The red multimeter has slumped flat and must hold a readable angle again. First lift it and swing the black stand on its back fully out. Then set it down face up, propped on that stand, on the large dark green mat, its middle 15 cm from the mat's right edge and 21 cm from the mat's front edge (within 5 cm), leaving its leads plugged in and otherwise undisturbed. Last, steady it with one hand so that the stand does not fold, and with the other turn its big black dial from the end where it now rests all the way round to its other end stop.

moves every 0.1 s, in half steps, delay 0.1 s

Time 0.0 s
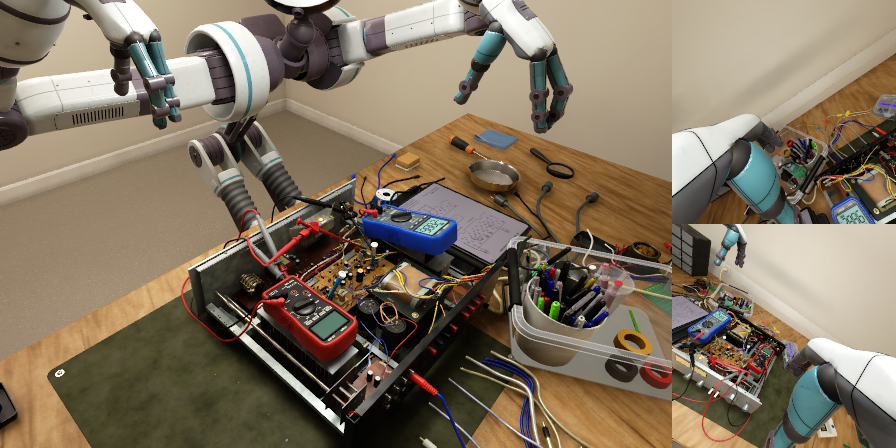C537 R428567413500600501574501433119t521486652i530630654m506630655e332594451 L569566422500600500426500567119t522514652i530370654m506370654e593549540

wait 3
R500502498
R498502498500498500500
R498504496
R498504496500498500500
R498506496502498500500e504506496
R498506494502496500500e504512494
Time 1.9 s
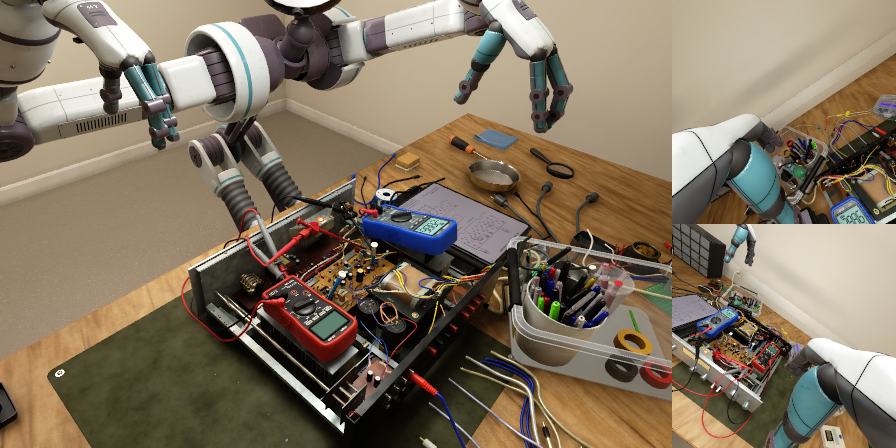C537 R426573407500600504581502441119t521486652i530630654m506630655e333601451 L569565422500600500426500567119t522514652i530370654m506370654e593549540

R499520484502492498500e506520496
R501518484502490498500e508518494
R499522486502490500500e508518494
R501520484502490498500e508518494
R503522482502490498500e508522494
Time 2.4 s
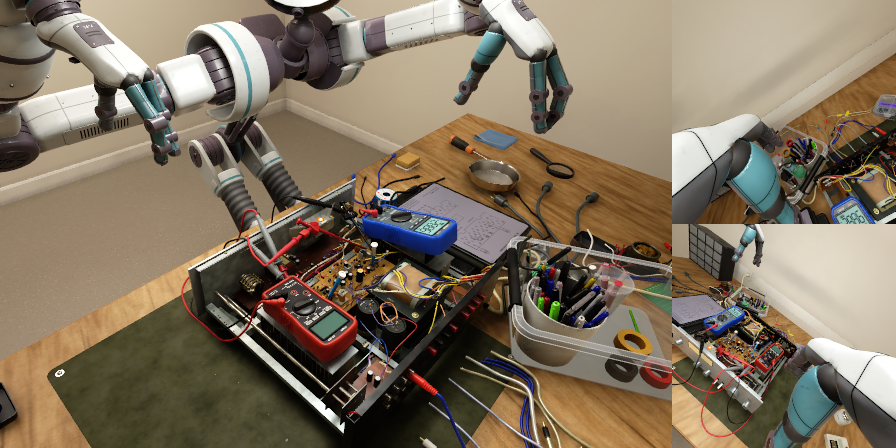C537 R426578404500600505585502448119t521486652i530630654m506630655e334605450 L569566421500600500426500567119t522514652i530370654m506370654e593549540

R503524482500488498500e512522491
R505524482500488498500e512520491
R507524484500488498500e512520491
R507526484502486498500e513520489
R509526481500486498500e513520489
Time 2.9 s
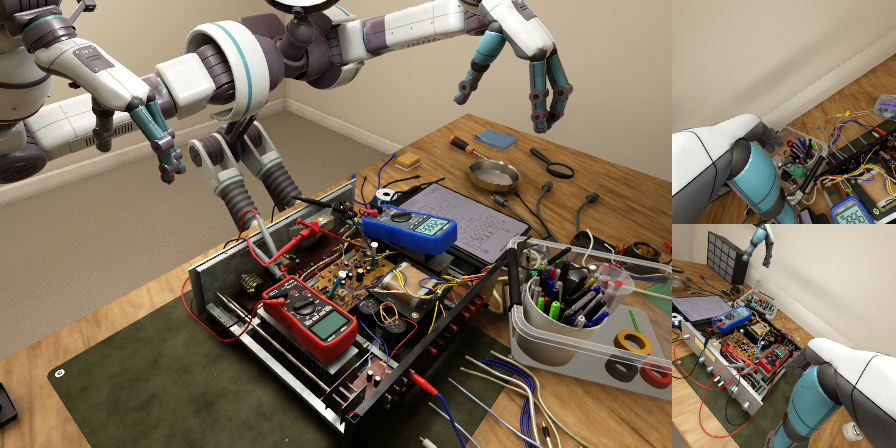C537 R427585399502600506591501458119t521486652i530630654m506630655e338612447 L569566422500600500426500567119t522514652i530370654m506370654e593549540

R511528479500486498500e515520487
R513526481500486498500e515520487
R515526481500484498500e515520487
R517528483500484496500e517520487
R519528483500484496500e515522489
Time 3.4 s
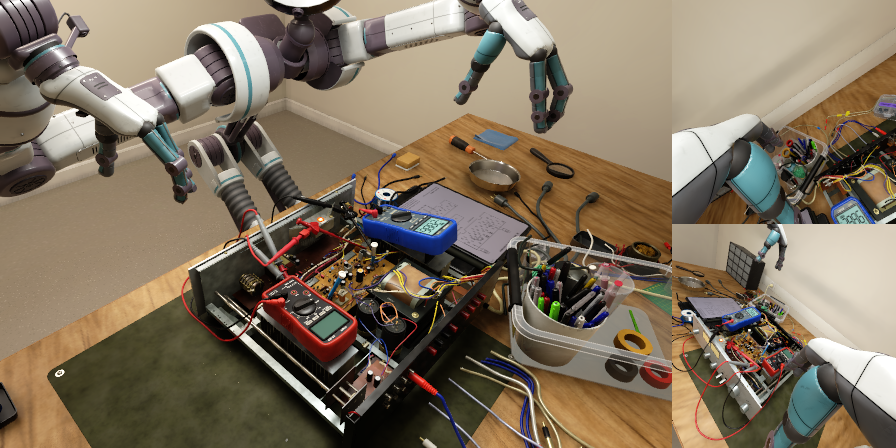C537 R430592394502600507596500471119t521486652i530630654m506630655e342617444 L569566422500600500426500567119t522514652i530370654m506370654e593549540

R521528481500484496500e521522485
R525528481498484498500e523520483
R527526483498484498500e523518483
R527526484498482496500e523518483
R529524484498482496500e523516483
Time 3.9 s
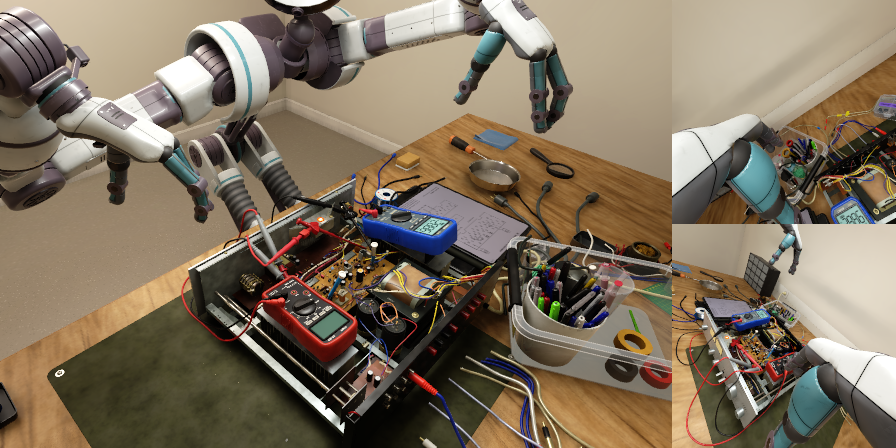C537 R437599389504600507599497486119t521486652i530630654m506630655e347622439 L569566421500600500426500567119t522514652i530370654m506370654e593549540

R531524484498482496500e523514483
R533524484496482496500e527514481
R533524484496482496500e525516483
R535522486496482496500e527512481
R537520486496482496500e527510481
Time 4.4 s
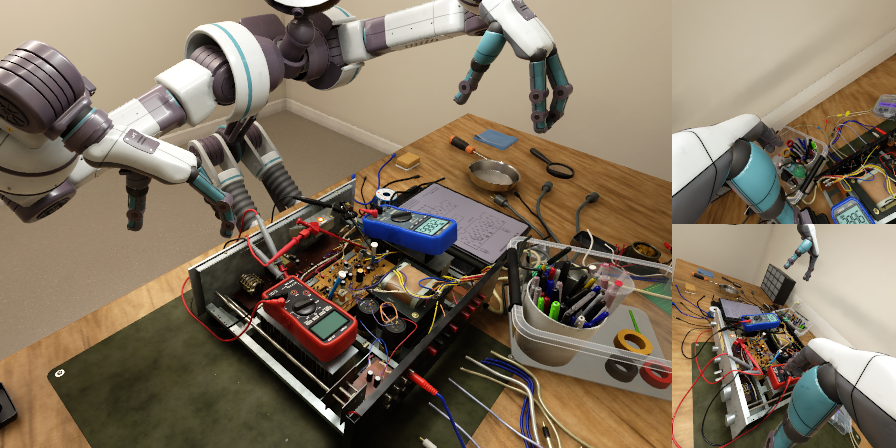C537 R444605386506600505600494501119t521486652i530630654m506630655e353625436 L569566422500600500426500567119t522514652i530370654m506370654e593549540

R537520488496482496500e529510480
R537518488496482496500e529508480
R540518490496484498500e529506480
R540516490494484498500e529504480
R540514490494482496500e529504480
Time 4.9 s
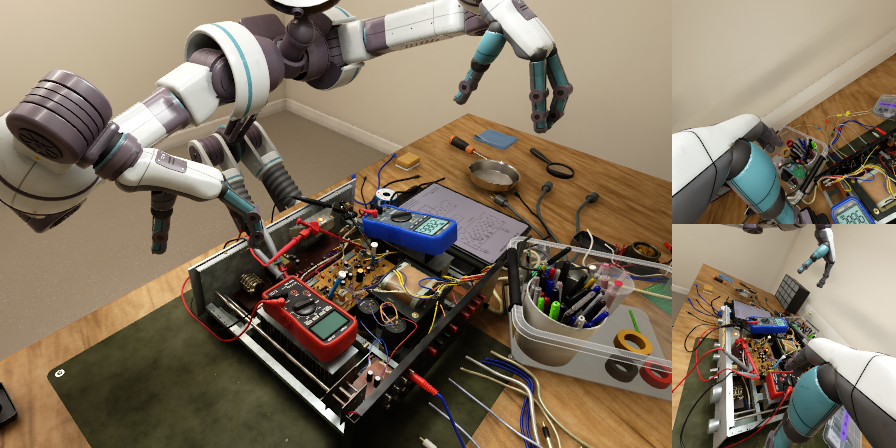C537 R454610382508600503598492518119t521486652i530630654m506630655e360626430 L569566422500600500426500567119t522514652i530370654m506370654e593549540

R540512490494482496500e525502483
R540512492494484496500e529500480
R538510492494484498500e527500483
R538510494494484498500
R538508494494484496500
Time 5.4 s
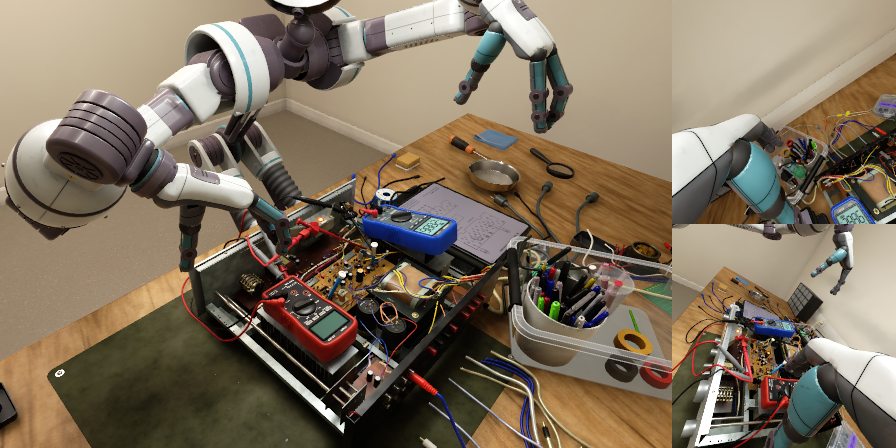C537 R465614379509600499593492535119t521486652i530630654m506630655e369625424 L569566422500600500426500567119t522514652i530370654m506370654e593549540

R538508494494484496500
R536508494494484498500e527494483
R534506494494486498500e523490485
R534504494494488498500e519488487
R532502494494488498500e519488487
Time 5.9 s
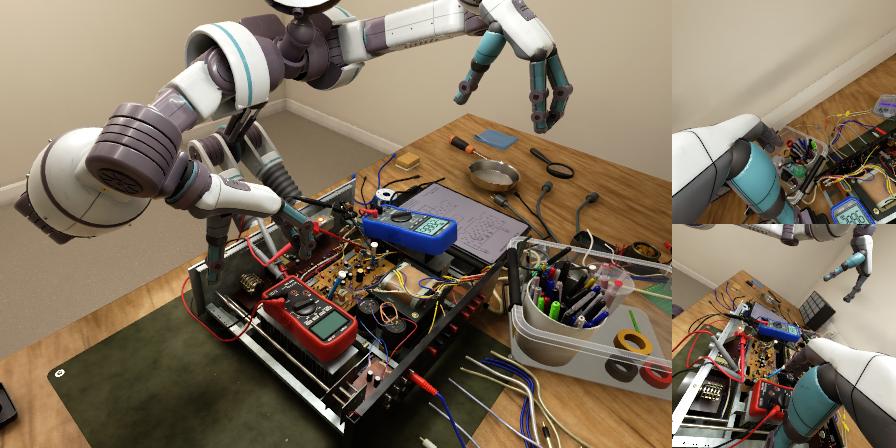C537 R474615378511599496588492547119t521486652i530630654m506630655e374624421 L569566421500600500426500567119t522514652i530370654m506370654e593549540

R530502494494486498500e519490487
R528504494494486498500e519490487
R528504496494488498500e515488489
R526500497494490498500e515488489
R524498497494490500500e514488491
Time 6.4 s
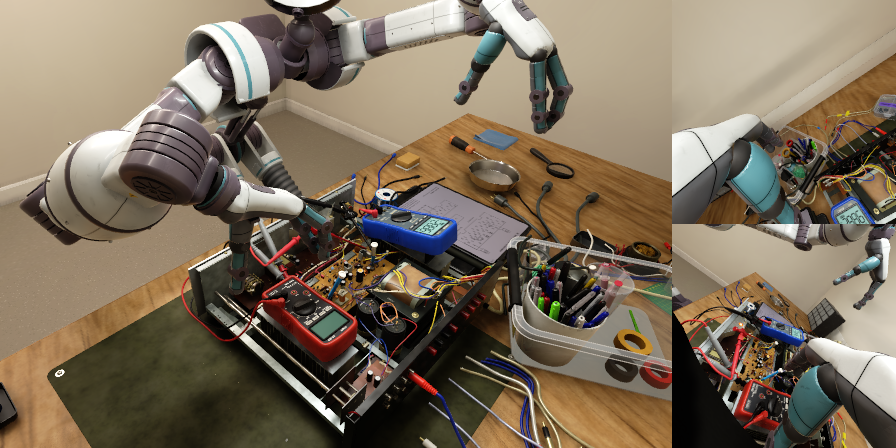C537 R483616376513599491581494559119t521486652i530630654m506630655e381620417 L569566421500600500426500567119t522514652i530370654m506370654e593549540

R522500497494490500500e516490491
R520500495494492500500e510488493
R518502497494492498500e510490493
R518500497496492498500e510490493
R516500497496492500500e510488493
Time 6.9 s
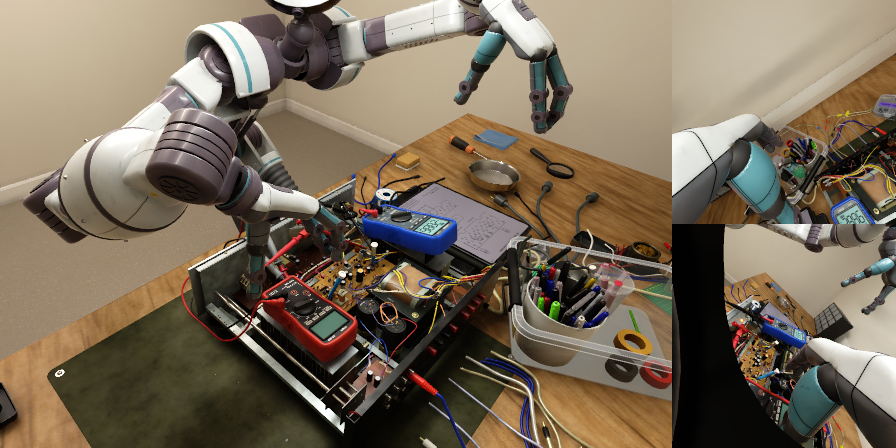C537 R488616375514598487576497565119t521486652i530630654m506630655e384617414 L569566421500600500426500567119t522514652i530370654m506370654e593549540

R514500497496494500500e510488493
R514498497496494500500e508490496
R512498497496494500500e508492496
R510500497e508494496
R508500498498496500500e504494498
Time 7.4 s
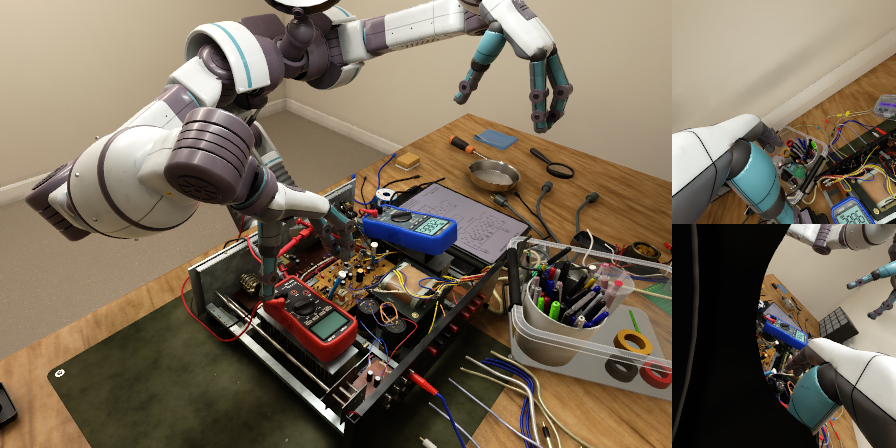C537 R492616375515598485572500570119t521486652i530630654m506630655e387615413 L569566422500600500426500567119t522514652i530370654m506370654e593549540

R506500498498496500500e504494498
R506498500e502494498
R504500500498498500500
R502500500
R502500500
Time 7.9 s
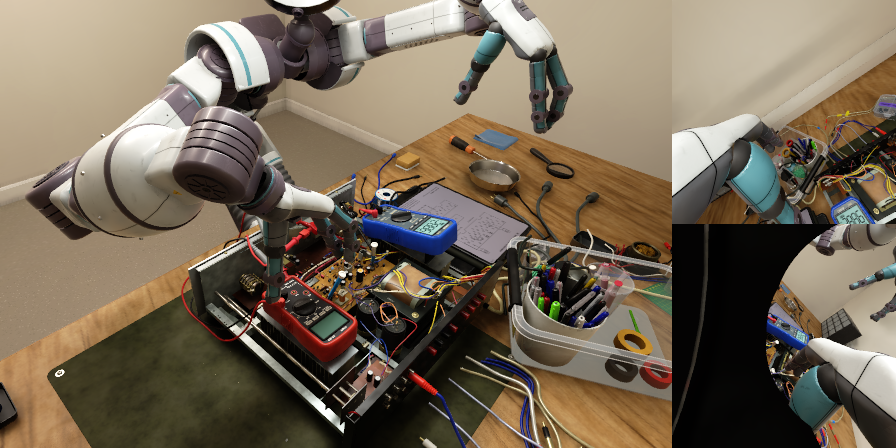C537 R493616374515598484570501571119t521486652i530630654m506630655e388614412 L569566422500600500426500567119t522514652i530370654m506370654e593549540

hold
hold
hold
Re510516499
Re522534499
Re528544500
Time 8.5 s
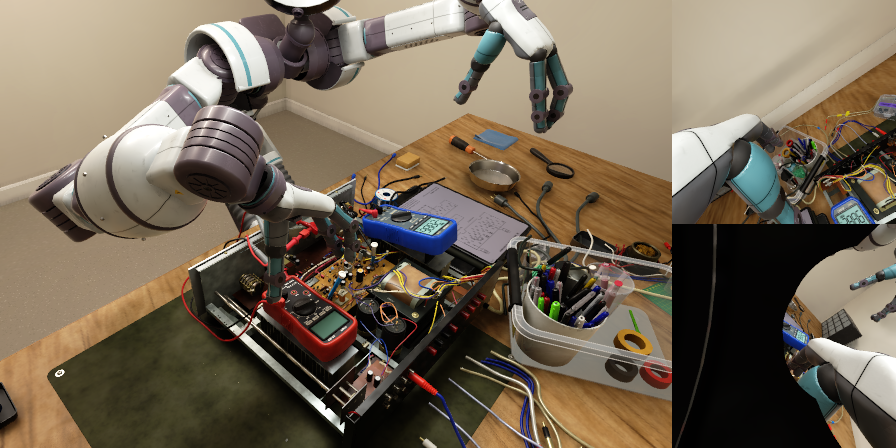C537 R493616374515598484570501572119t521486652i530630654m506630655e390617412 L569566422500600500426500567119t522514652i530370654m506370654e593549540

Re534544500
Re538544500
hold
hold
Re504504500
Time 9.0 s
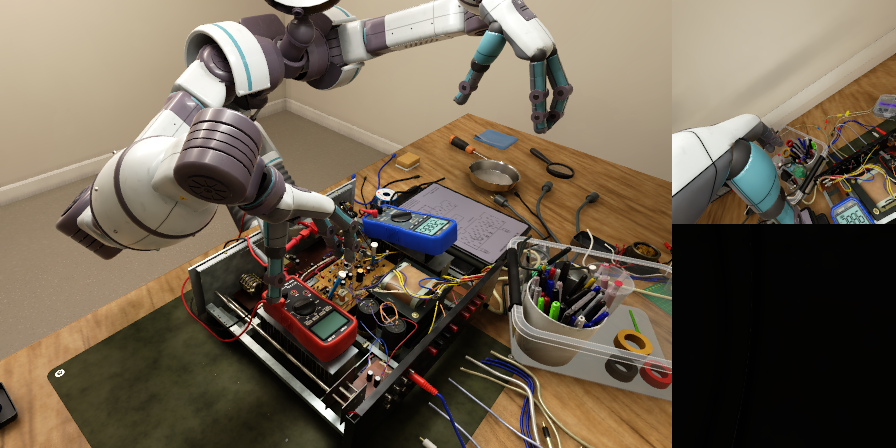C537 R493616374515598484570501571119t521486652i530630654m506630655e396625412 L569566421500600500426500567119t522514652i530370654m506370654e593549540

R498500500
hold
hold
Lm500501500
Li498500500m500518500
Li495500500m501556481
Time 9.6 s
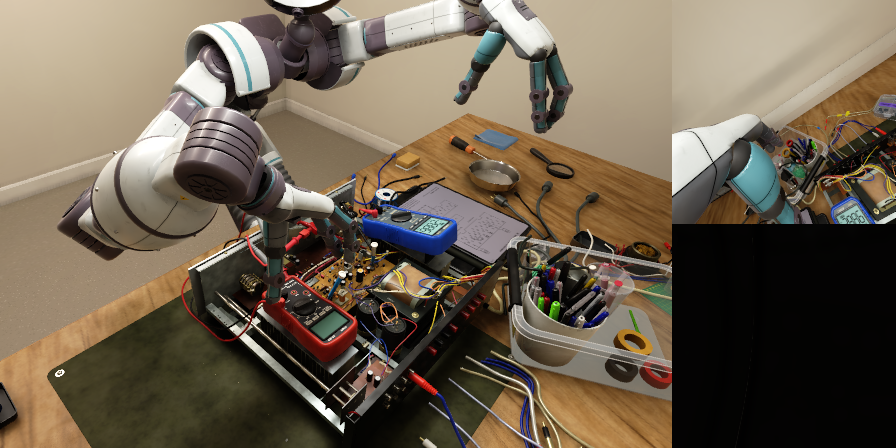C537 R493616374515598484570501572119t521486652i530630654m506630655e397626412 L569566422500600500426500567119t522514652i529370654m506375655e593549540

Li493500499m502566457
Li494500499m502550443
Lm502521459
hold
Lm500501494
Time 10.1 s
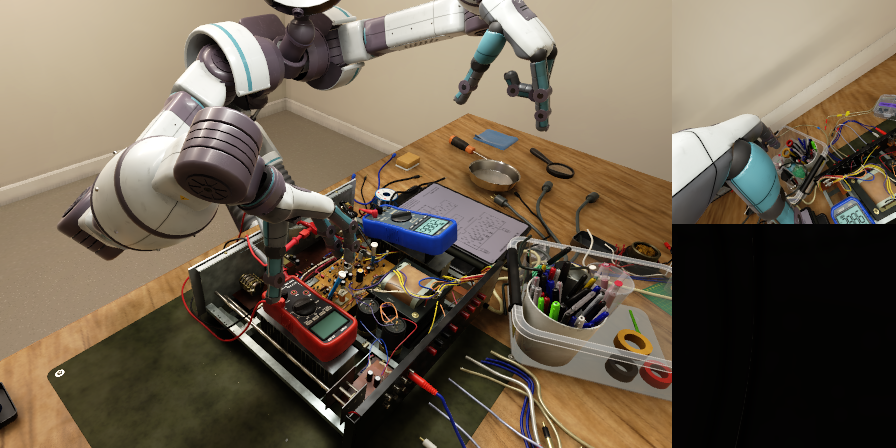C537 R493616374515598484570501572119t521486652i530630654m506630655e397626412 L569566422500600500426500567085t522514652i522371653m508446595e593549540

hold
hold
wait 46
R500514500500500498500t500502501i500498501m500498500e480494505
R500532500498500496500t500505501i500495501m500495500e458488510
R498550498496500496500t500504501m500495500e455498514
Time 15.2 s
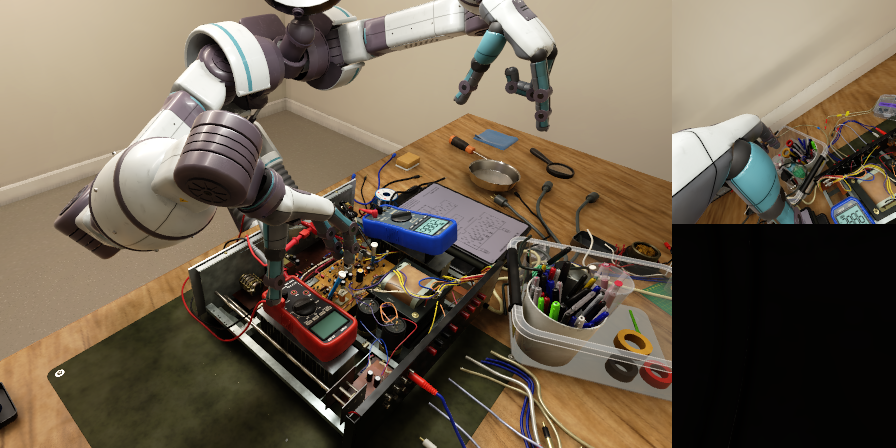C537 R493618374516597484570501572119t521488652i530628654m506629654e395625412 L569566421500600500426500567085t522514652i522371653m508446593e593549540

R498560498496500494500t500505501i500495500m500495500e461512516
R500564496496500494500t500506500i500495500m500495500e465518518
R498564496496500494500i500495500m500495500
R498558498t500504500i500495500m500495500
R498552500498500498500t500505500i500496500m500495500
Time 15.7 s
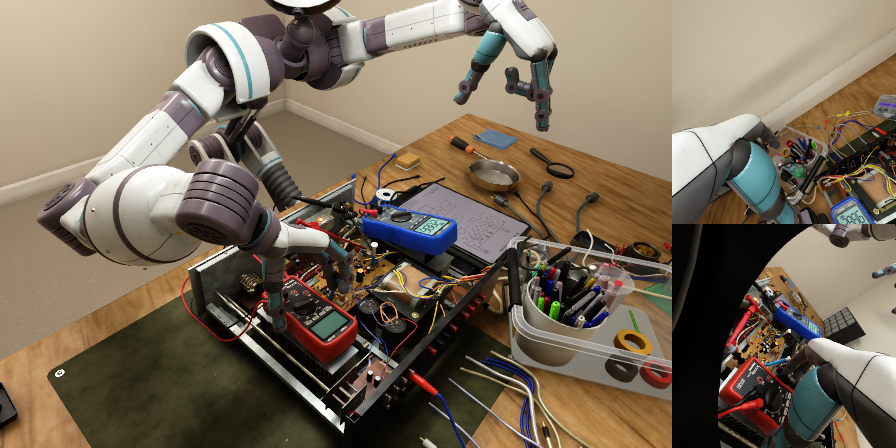C537 R493635373520596480570501571102t522497653i530618655m506620654e384628417 L569566422500600500426500567085t522514652i522371653m508446593e593549540

R500538498t500506500i500496500m500495500
R500530500i500496500m500495500
R500516500t500505500i500496500m500495500
Rt500505500i500496500m500495500
Rt500505500i500496500m500495500
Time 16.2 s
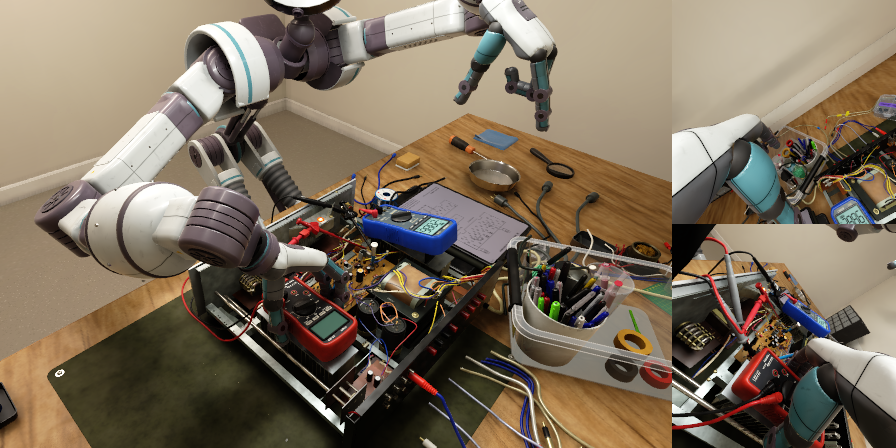C537 R493642373520596479570501572086t522505653i530612655m506612654e382630419 L569566421500600500426500567085t522514652i522371653m508446593e593549540

Rt500505500i500496500m500495500
Rt500504500i500495500m500495500
Rt500504500i500495500m500495500
Rt500504500i500501500m500501500
Rt500504500m500501500
Rt500505500i500496500m500498500
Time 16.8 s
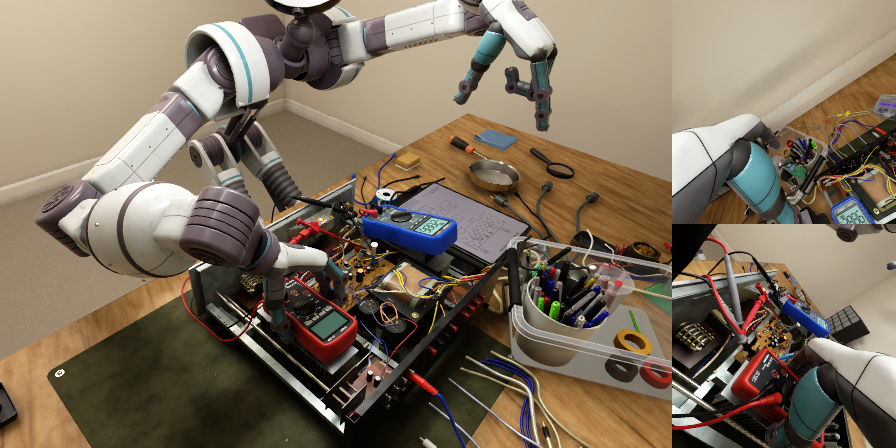C537 R493642373520596479570501572077t522511653i530607655m506608655e382630419 L569566422500600500426500567085t522514652i522371653m508446593e593549540

Rt500515499i500487500m500492499
Rt501526497i500480499m500488499
Rt501529496i500480498m500488498
Rt502530496i500480498m500488498
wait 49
R496484498 L482500505494502502500t500498500i500509502
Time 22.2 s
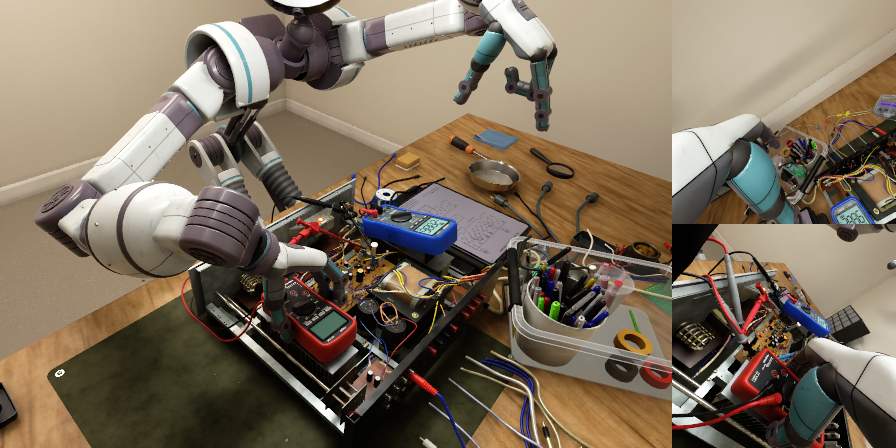C537 R493642373520596479570501572073t522513653i530605655m506606654e382630419 L569566422500600500426500567085t522514652i522371653m508446593e593549540

R490468495 L464500510488504505500t500495501i500512502
R477448491502500498500 L447500517480504507500t500492501i500514501
R463442488504502498500 L437500519476506509500t500491501i500511500
R441456481508504498500 L429502520475508511500t500490500i500510500e523522523
R420480474512506497500 L425504520475508511500t500490500i500510498e521522521
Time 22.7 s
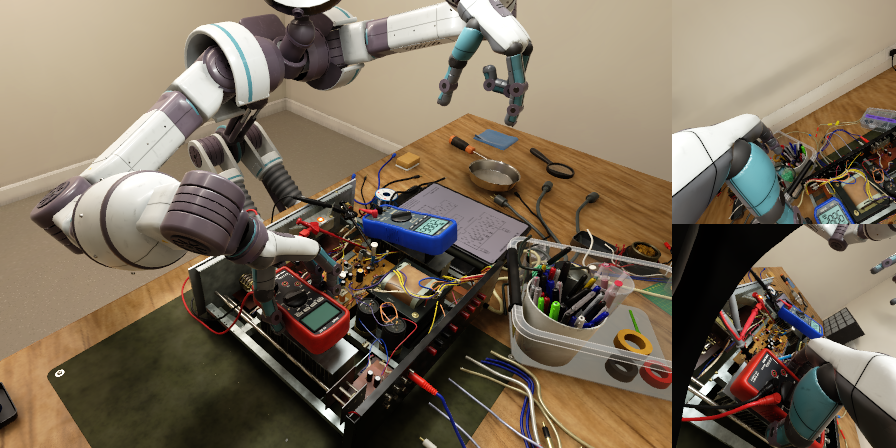C537 R487632371521596481570498571073t522513653i530605655m506606654e379625419 L557566424495599485429507570067t522504653i522388654m508446593e598554545

R406498471514506497500 L423504520475506511500t500489500i500511493e519524517
R404502471516506495500 L421504520475506511500t499489500i501510487e517528511
R407502477518506495500e439466527 L425504520475508511500t500490497i501505492e517526509
R409504483520508497500e451480527 L427504520475508511500t501490490i501503492
R413504493520510497500e461500526 L433504518477508511500t502489483i501503494
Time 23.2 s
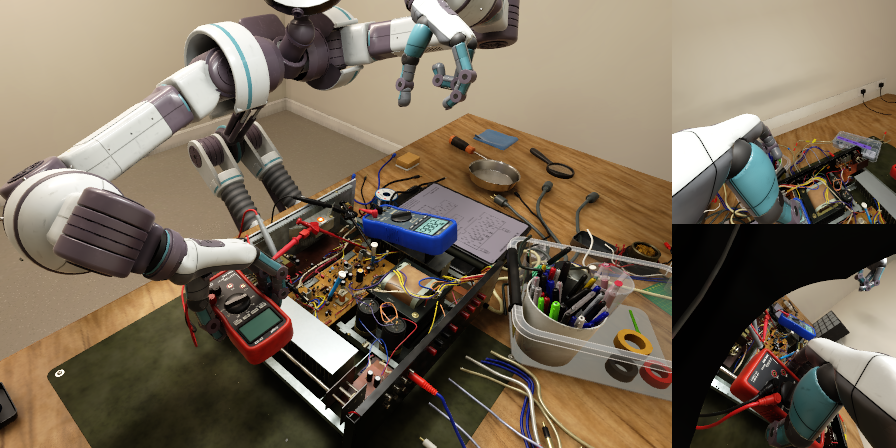C537 R464632364525597494574485566073t522512653i530605655m506606654e364618425 L537566428484591462432518571042t522487652i523403643m508446593e602560548

R420506500522510495500 L437504515479506511500t502490493i501504499m500500499
R422506508526510495500 L439506515479506511500t499501498i500501498m501500500
R419504518530512494500 L433506516476508509500t500500496i500500498
R415504527534514492500 L427506518474508509500t499497497i500503499m500500499
R418504533536514492500 L423506520475508511500t500500498i500500499m499500500e497530482
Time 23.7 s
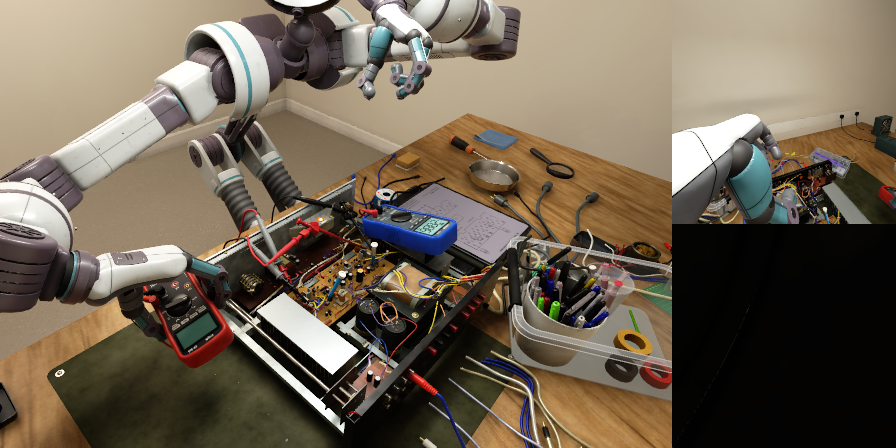C537 R442633367531594512579467552073t522512653i530605655m506606654e357629434 L519567431474579445434527570032t523478639i524407637m509446593e603568546

R422504534536514492500 L421506518475508511500t501500500i500501500
R430502538536514492500 L425506518473508512500t501496499i501504498m500500498
R436500540536514492500e484552545 L425506518473508512500t501500498i500499500m500500501e488542465
R444496541536514492500e482546545 L425508518473508512500t500501497e482540461
R450492543536514490500e485546547 L423506516473508512500e478542457
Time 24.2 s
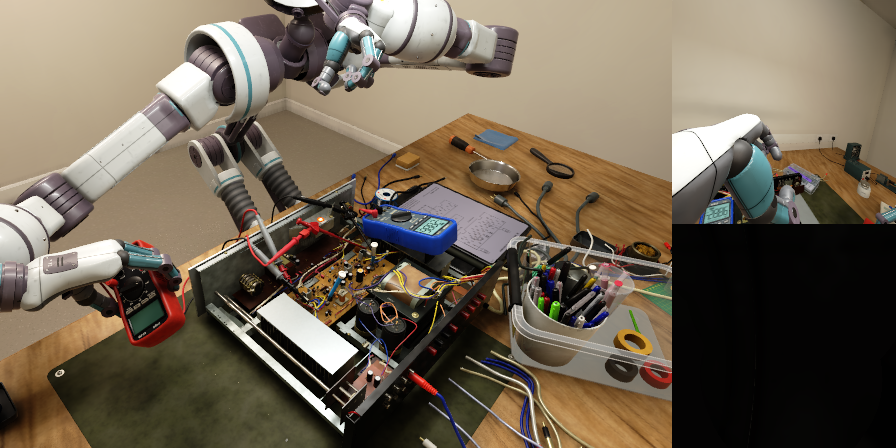C537 R425633376541585533580449530073t522512653i530605655m506606654e354642443 L500568435464563431436537567027t524475637i525410636m508446591e601576540

R454492545538514490500 L423508516473508512500e471548451
R456490544538514490500 L423508516473508512500e467546450
R460488544536514490500 L423508516473506512500e461548444
R464484544536514490500 L423506516473508512500e459550446
R468478546536512490500 L423508514472508510500e455552446
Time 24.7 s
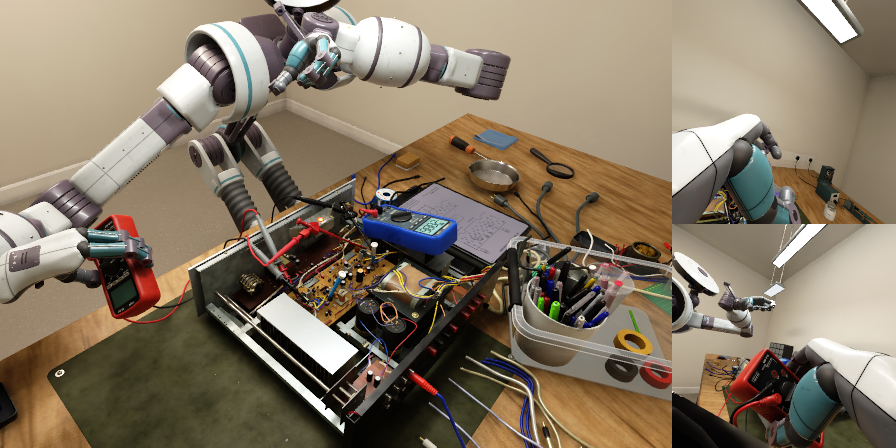C537 R414629388554567551577437501073t522512653i530605654m506605654e349654457 L479568438454540421436547561031t524477635i524407637m508446593e594587527

R475468547536512490500 L423508516472508510500e451550447
R483456547536512490500e497542552 L423508516473508512500e445550445
R494442544534512490500e502538544 L423508512475508511500e445534447
R510426536528508490500e498518528 L422510504475506511500e443498449
R524416529522504493500 L426512496476506509500e443492453
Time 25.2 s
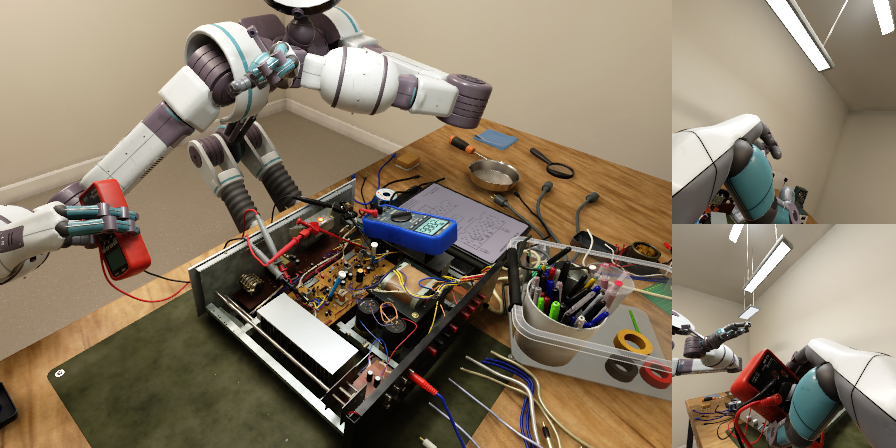C537 R409617401567542562569435469073t521512653i530605654m506605654e347665472 L456569442445514417435555552031t524477635i524407637m508446593e577598510

R531414522518502495500 L433516482480506507500e442518457
R535414520516502495500 L444520465486504507500e446552463
R537414518516502495500 L453522450490504505500e452548471
R535414518516502495500e507494484 L461520446494502502500e461528476
R535412520514502495500e523506473 L467520448e467514482
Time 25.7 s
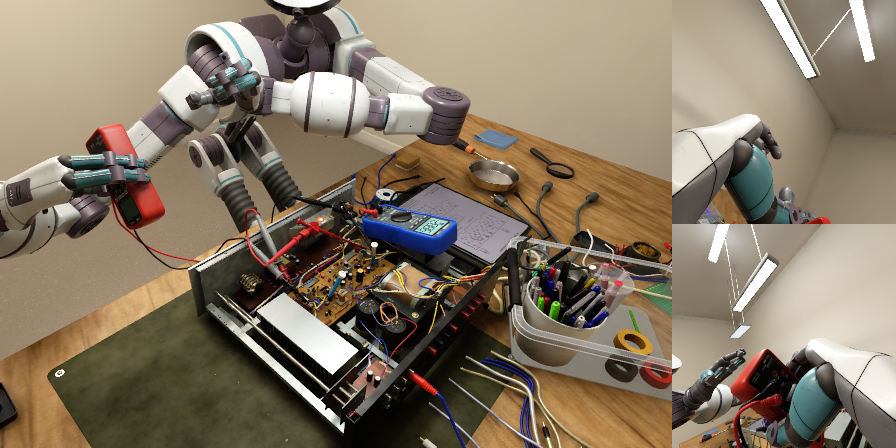C537 R417596406569530566567438459073t521512653i530605654m506606654e345662470 L441573435442499419434559547031t524477635i524407637m508446593e566604502

R533418518514502495500e519502475 L475518451e473510485
R527434515512502495500 L484516457e479506489
R519454511508502498500 L486510471e483502491
R508476506 L493504486
hold
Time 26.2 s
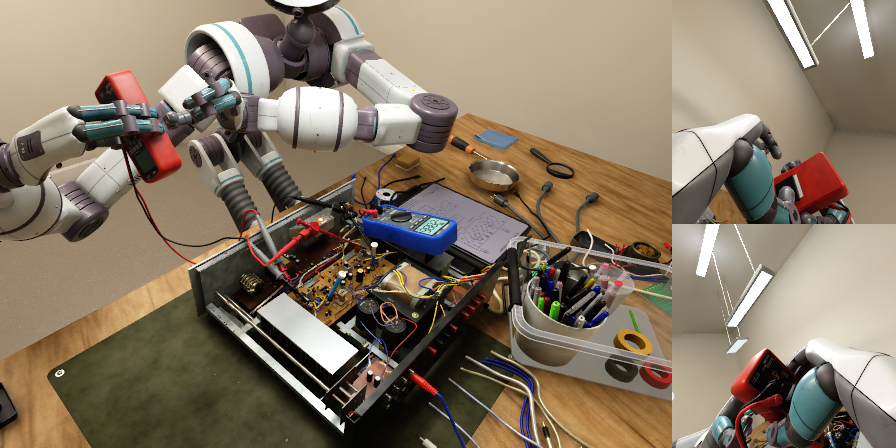C537 R425577411571521568565441451073t521512653i530605654m506606654e347660464 L434577423442498419434559546031t524477635i524407637m508446593e559607498

R500500500 L502500500
hold
Rt504531495i499481498m501489499
hold
hold
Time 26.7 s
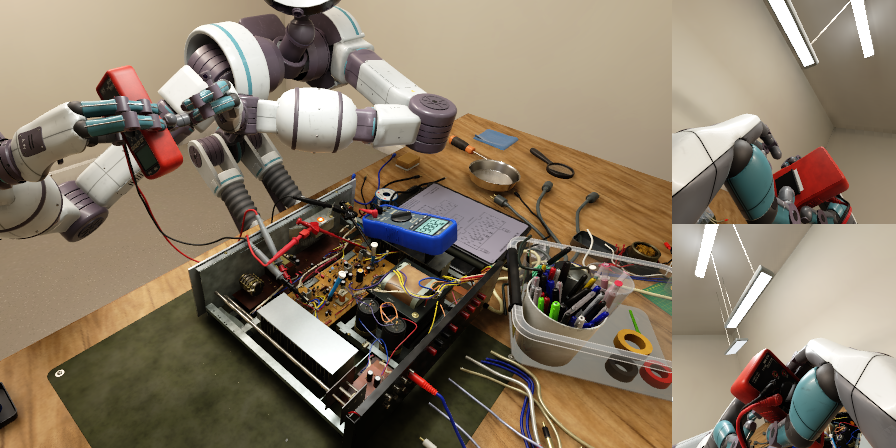C537 R425577411571521567564441451073t521512653i530605654m506605654e348660465 L434577423442498419434559546031t524477635i524407637m508446593e559607498

hold
hold
hold
hold
hold
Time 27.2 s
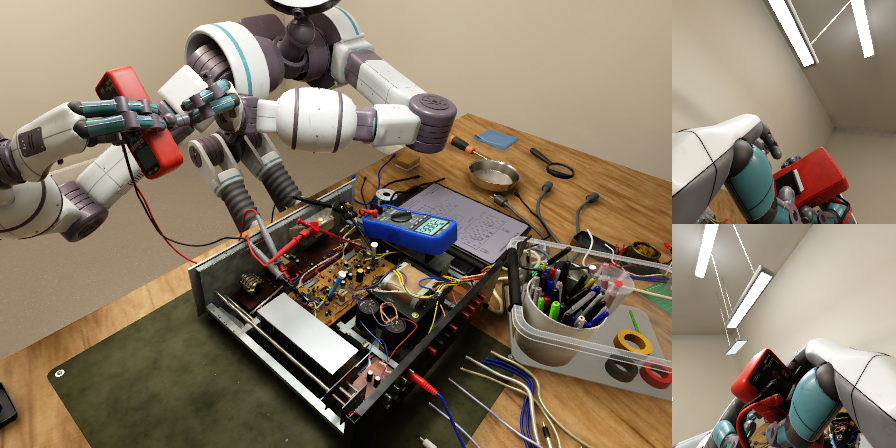C537 R425577411571521567564441451072t522512653i529605654m506605654e348660465 L434577423442498419434559546031t524477635i524407637m508446593e559607498

hold
L496500494
L491500486
L485500477e483496491
L483500473e481494489
